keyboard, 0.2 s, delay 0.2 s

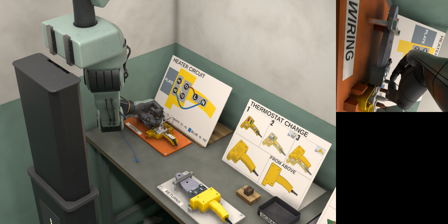R -32 1326 1934, 81 46 -36, 42 -5 90, 0, tips 22 44 129, 25 66 132, 8 54 76, -14 52 68. Camera 1396, 0 55 84, 100 1 0

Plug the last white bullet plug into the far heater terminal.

> index 0 -1 -1
